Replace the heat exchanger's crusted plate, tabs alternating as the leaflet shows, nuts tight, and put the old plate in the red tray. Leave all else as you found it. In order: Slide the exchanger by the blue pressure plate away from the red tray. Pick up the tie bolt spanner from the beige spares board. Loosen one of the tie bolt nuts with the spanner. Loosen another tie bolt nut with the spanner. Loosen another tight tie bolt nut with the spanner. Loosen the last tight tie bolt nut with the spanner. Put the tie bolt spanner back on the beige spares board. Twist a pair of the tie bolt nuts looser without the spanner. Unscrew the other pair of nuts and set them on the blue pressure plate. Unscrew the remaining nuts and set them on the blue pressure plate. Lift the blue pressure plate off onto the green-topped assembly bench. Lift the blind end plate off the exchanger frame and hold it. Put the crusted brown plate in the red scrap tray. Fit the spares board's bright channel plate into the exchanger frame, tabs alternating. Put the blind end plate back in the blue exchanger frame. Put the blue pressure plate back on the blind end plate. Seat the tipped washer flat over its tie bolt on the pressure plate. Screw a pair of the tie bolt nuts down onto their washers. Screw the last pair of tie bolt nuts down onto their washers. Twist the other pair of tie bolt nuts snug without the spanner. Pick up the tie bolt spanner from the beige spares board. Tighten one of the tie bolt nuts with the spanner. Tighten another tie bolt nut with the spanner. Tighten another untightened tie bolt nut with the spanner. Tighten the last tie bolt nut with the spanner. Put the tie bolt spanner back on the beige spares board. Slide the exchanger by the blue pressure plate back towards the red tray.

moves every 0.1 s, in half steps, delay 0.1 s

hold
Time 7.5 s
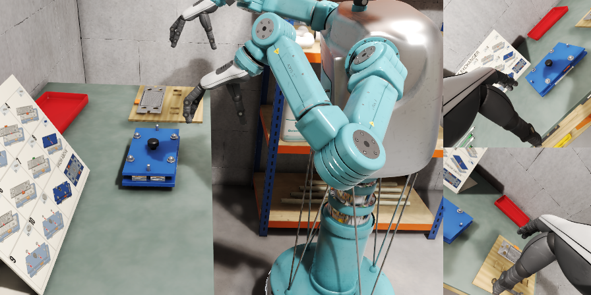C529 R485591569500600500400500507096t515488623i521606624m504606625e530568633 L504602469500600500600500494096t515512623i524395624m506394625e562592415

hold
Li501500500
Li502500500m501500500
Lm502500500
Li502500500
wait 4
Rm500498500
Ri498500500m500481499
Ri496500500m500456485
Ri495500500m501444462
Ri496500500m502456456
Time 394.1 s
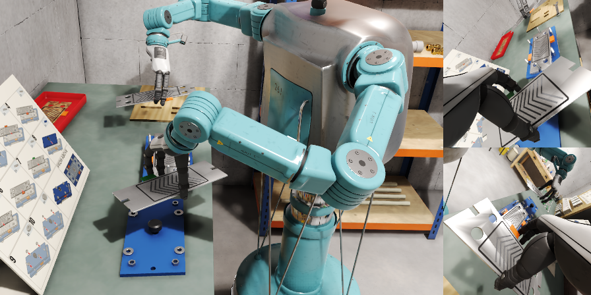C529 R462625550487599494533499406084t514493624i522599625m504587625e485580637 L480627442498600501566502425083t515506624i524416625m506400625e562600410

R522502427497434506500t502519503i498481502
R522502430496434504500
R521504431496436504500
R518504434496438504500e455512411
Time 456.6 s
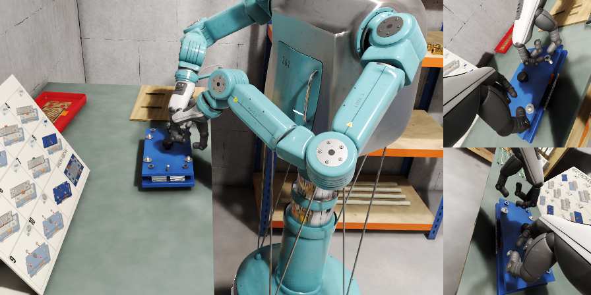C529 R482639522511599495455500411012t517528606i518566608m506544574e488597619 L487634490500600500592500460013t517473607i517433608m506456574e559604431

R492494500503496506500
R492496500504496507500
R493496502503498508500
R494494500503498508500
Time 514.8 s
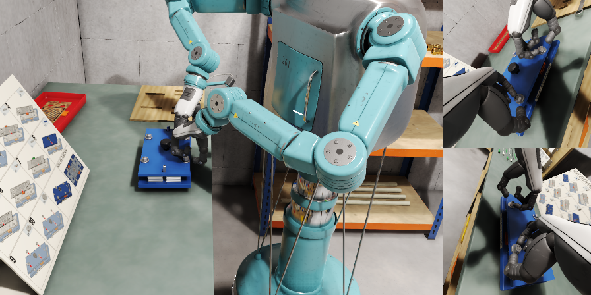C529 R482643522500600500452500412011t518529606i518566608m507543574e472566607 L488643490500600500588500453012t517472607i517433608m507456574e561603428

R507498463e490500455 L467500494
R534498469 L471500464
R541498492t501502499 L496500458
R528500520 L523502472
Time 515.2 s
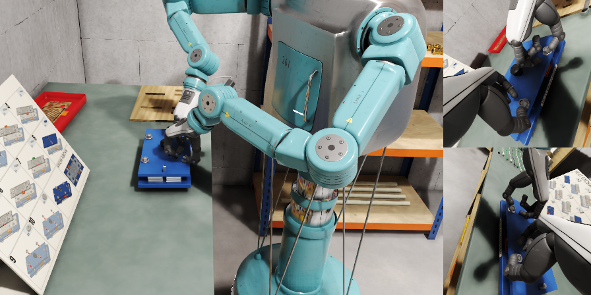C529 R487643516500600500452500412011t518528607i518565608m507543574e470567601 L483643485500600500588500453012t517472607i517435608m507456574e560601428

R494500538 L536500509
R466500534 L528500537
R459500503 L503500541
R474502475 L481502529
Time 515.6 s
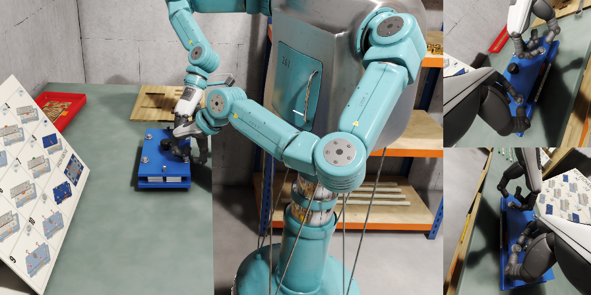C529 R482643522500600500452500412011t518528606i518566608m507543574e472566607 L488643490500600500588500453012t517472607i517433608m507456574e561603428

R507500463e489498456 L467500494
R534500469 L471500464
R539498493 L496500458
R528500520 L523500472
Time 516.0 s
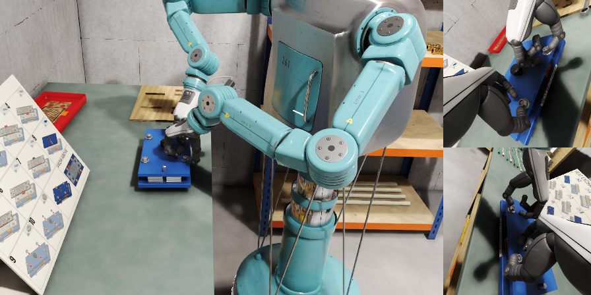C529 R487643517500600500452500412011t517528607i518565608m507543574e470567601 L483643485500600500588500453012t517472607i517435608m507456574e560602428

R494500538 L536500509
R466500531 L528500537
R459500500 L503500541
R472500477 L481502532
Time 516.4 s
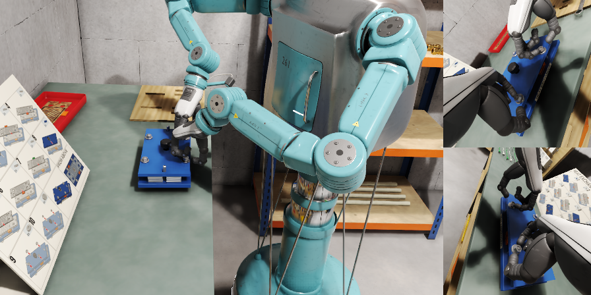C529 R482643521500600500452500412011t517528606i518566608m507543574e472566607 L488643490500600500588500453012t517472607i517433608m507456574e561604428

R509500464 L467500494
R532500469e492506459 L471500467
R525500491 L493500472
R503500514 L515500495
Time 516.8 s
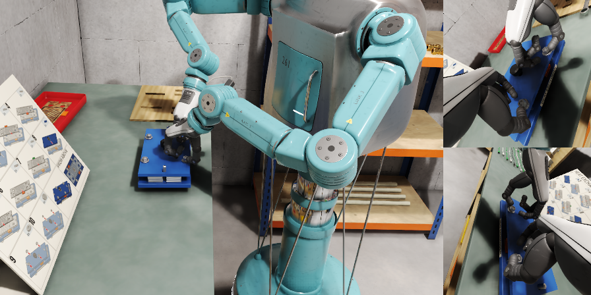C529 R485643516500600500452500412011t517528607i518565608m507543574e470566601 L483643487500600500588500453012t517472607i517435608m507456574e560602429

R494500521 L520500511
Le501494496
R500500500
hold
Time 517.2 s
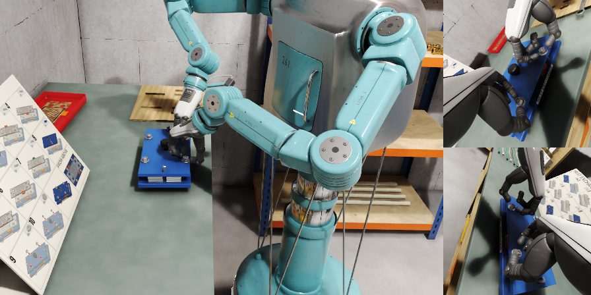C529 R485643519500600500452500412011t517528606i518565608m507543574e471566604 L486643488500600500588500453012t517472607i517435608m507456574e561602428

hold
R495500506 L502500504
R490500507500494500500 L500500506500496500500
R492502506500460500500 L500500506500472500500
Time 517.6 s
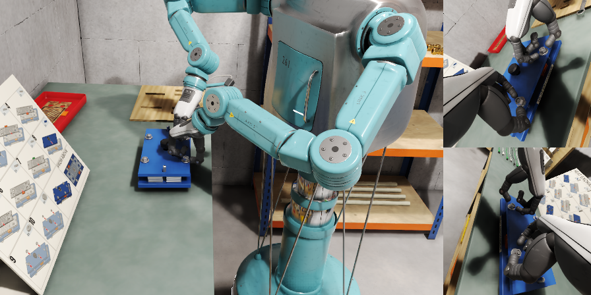C529 R484643520500600500454500411011t517528606i518565608m507543574e471565605 L486643488500600500589500454012t517472607i517435608m507456574e560602428

R497502500501428499500e496438496 L500500503500448500500
R499498499500430500500 L500500500500448500500
R498496496500450500500 L501500499500460500500
R501500499500460500500 L500498500500470500500
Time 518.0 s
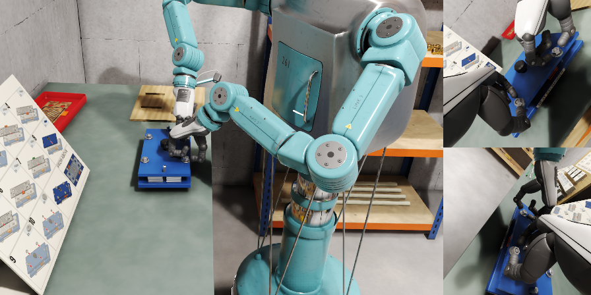C529 R483643520500600500496500400011t517528606i518565608m507543574e470554602 L486643489500600500599500484012t517472607i517435608m507456574e560607433

R500500500500462500500 L500500500500472500500
R501500501500464500500e502438439 L501500499500474500500
R506500508500476500500e502474480 L510502490500482500500
R515500519e501512531 L518500481
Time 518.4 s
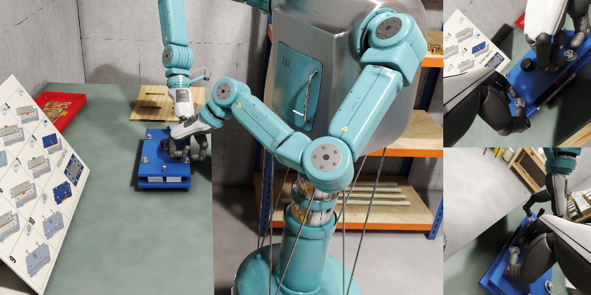C529 R484643520499600500519500402011t517528606i518565608m507543574e470543593 L487643488500600501600500502012t517472607i517435608m507456574e560610435

R505500518e501510528 L515500495
R479500505e501486490 L508500524
R462500491e501486479 L500502538
R467500477e498498476 L483502533
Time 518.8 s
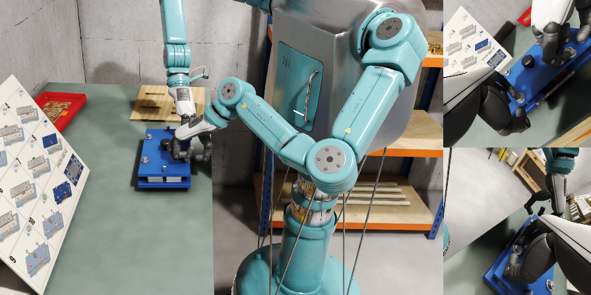C529 R481643521500600500520500402011t517528606i518566608m507543574e471543595 L488643490500600501600500503013t517472607i517432609m507456574e560610436

R496500466e499504466 L467500515
R520500472e499502472 L471498487
R534500490 L486498468
R540500507 L500502462
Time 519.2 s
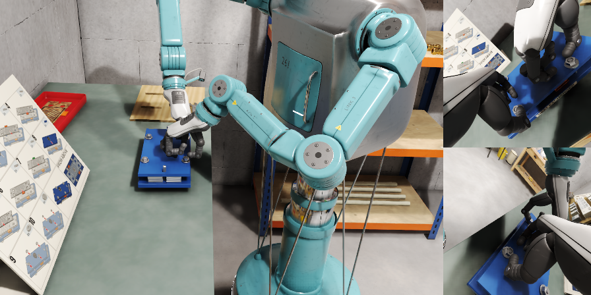C529 R483642517499600500520500402012t513527607i518565608m507543574e470545592 L484642489500600501600500502013t520474607i517435608m507456574e558609437

R529502522 L516502468
R502500532t502501500e504514551 L532502483t497497499
R477500528e505500532 L530502517
R456500506e502502510 L513500545t500499500
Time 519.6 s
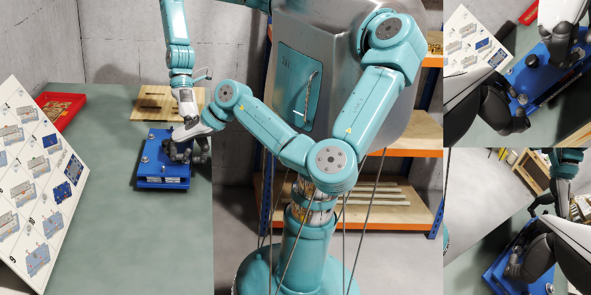C529 R486642522500600500520500402013t518528607i517569609m507543574e470549600 L488643486500600500600500503012t517471607i517433608m507456574e562610434

R457502482e497510492 L487500543
R488504466e494522480 L468504522t501501500
R523500472e497530494 L470500483
R545498493e502540518 L487498455
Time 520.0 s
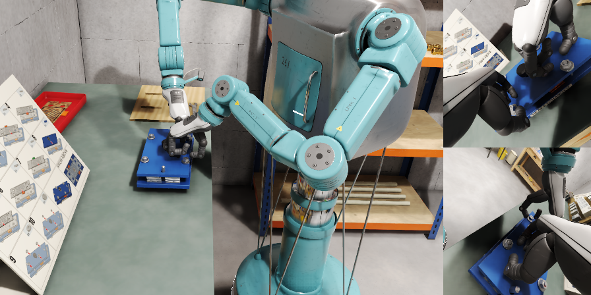C529 R482643517500600500520500402011t518528607i518565608m507543574e470553598 L484643491500600500600500502011t518472607i517435608m507456574e557610438

R536498520e507536542 L516500460
R510500536e512526555 L532502478
R475500526e511522544 L529500516500500500500
R456500506e505516518 L513500545t499499500
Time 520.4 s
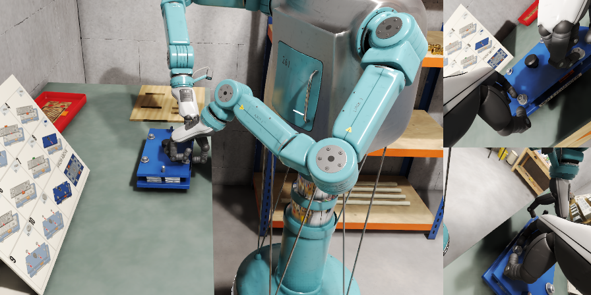C529 R485642522500600500520500402012t518528607i517568609m507543574e471559607 L488643486499600500600501503012t518473607i517434608m507456574e562609434

R458502483e495506485 L487502543
R488502466i500497499 L468504519
R522498471i500499500 L471500481
R545500493 L489498456
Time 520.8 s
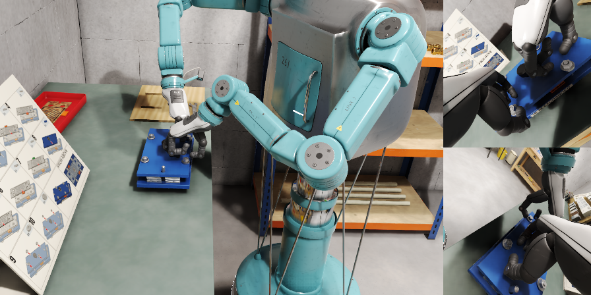C529 R482642517500600500520500402011t518528607i517565607m507543574e470560603 L484643490500600500600500502011t517472607i517435608m507456574e557610438

R537500521 L514498461
R512500536 L532500478
R475502526 L529502516t499499499
R453500506 L513500545
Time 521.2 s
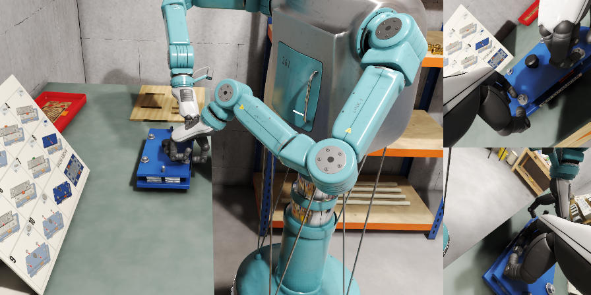C529 R486642522500600500520500402012t518528607i517568609m507543574e472561608 L488643486500600500600500503012t517472607i517434608m507456574e562610435

R456502483i500497499 L487500546e471502528
R488502466 L468502522e471492519
R522500471 L470500483
R545498493 L487500455
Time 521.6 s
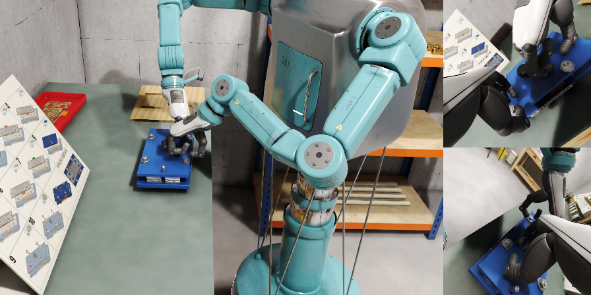C529 R482643517500600500520500402011t518528607i517565608m507543574e470560603 L484643491500600500600500502011t517472606i517435608m507456574e557609438

R537500521 L514500461
R510500536e508492532 L532500478
R475502526 L530502515
R455498504 L513500542
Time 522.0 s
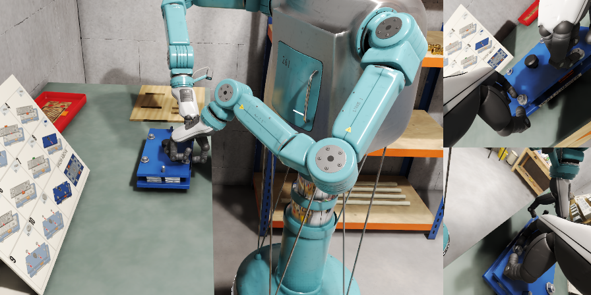C529 R485642522500600500520500402012t518528607i517569609m507543574e471559607 L488643486499600500600501503012t517472606i517434608m507456574e562610434

R458500483 L487502543
R488502466 L468504522
R522500471 L470500483
R545500493 L489498456
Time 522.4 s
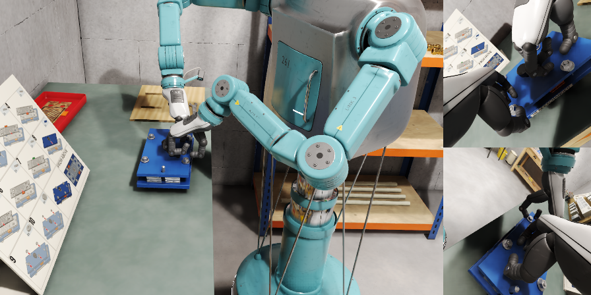C529 R482643517500600500520500402011t518528607i517566608m507543574e470559602 L484643490500600500600500502011t517472606i517435608m507456574e558610439

R536500520 L514498461
R510500536 L532500478
R475500526e508502532 L529502516
R456500506 L513500542e486508520
